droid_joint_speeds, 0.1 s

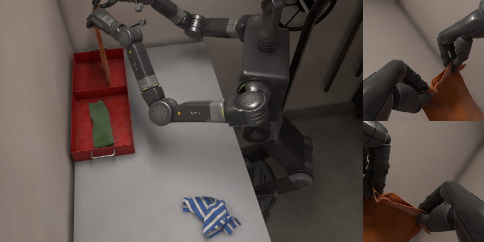R joints 67 22 -24 84 28 -51 13, 717 -179 369, 74 19 -65, 63 15 76, 0, tips 15 40 125, 21 51 126, 5 49 126, -13 47 121, -28 48 110. L joints 73 2 -39 77 18 -47 25, 685 -78 364, 68 -36 -64, -57 30 -77, 0, tips 17 -40 124, 21 -53 126, 4 -47 125, -12 -47 121, -28 -49 109. Torso joints 295. Base. Camera 121 1025 1234, 11 -61 -79, -98 -19 0

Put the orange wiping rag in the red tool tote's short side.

[0.15, -0.23, -0.08, -0.57, -0.06, 0.40, -0.13, 1.00, 0.000, 0.000, 0.000, 0.000, 0.000, 0.000, 0.000, 0.000, 0.000, 0.000, 0.000, 0.000, 0.000, 0.000, 0.000, 0.09, 0.03, 0.00, -0.46, 0.22, 0.38, -0.20, 1.00, 0.000, 0.000, 0.000, 0.000, 0.000, 0.000, 0.000, 0.000, 0.000, 0.000, 0.000, 0.000, 0.000, 0.000, 0.000, 0.000, 0.000, 0.000, 0.00]
